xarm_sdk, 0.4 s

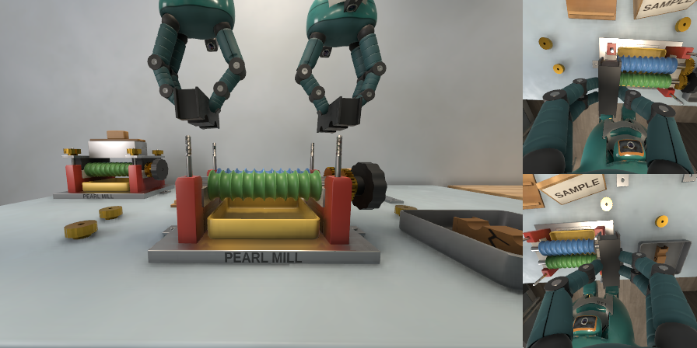R 446 -103 180, 0 1 -100, 0 -100 -1, 20, tips 0 -18 144, 12 19 146, -12 19 146. L 424 83 177, 1 0 -100, 0 -100 0, 20, tips 0 17 143, 12 -20 146, -12 -20 146. Base. Head 1 6. Camera 186 1 106, 99 1 -10, 1 -100 0
right.set_servo_cartesian([446.3, -102.9, 179.8, -179.4, 0.1, 0.0])
right.set_gripper_position(135)
right.move_thumb(0.0, -18.1, 144.1)
right.move_index(11.5, 19.1, 146.3)
right.move_middle(-11.5, 18.9, 146.5)
left.set_servo_cartesian([423.9, 82.6, 177.2, -179.8, -0.5, -0.2])
left.set_gripper_position(133)
left.move_thumb(0.0, 17.1, 143.3)
left.move_index(11.5, -19.8, 145.6)
left.move_middle(-11.5, -19.8, 145.6)
base.move(0.0, 0.0, 0.0)
head.move(0.7, 5.8)

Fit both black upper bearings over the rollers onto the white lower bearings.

right.set_servo_cartesian([424.4, -78.2, 150.4, -179.4, 0.0, -0.1])
right.set_gripper_position(35)
right.move_thumb(0.0, 12.3, 126.9)
right.move_index(11.5, -7.5, 134.2)
right.move_middle(-11.5, -9.0, 133.5)
left.set_servo_cartesian([423.9, 80.6, 132.8, -179.9, -0.4, -0.2])
left.set_gripper_position(35)
left.move_thumb(0.0, -18.9, 120.4)
left.move_index(11.5, 12.1, 129.6)
left.move_middle(-11.5, 11.4, 130.3)
head.move(0.5, 5.8)
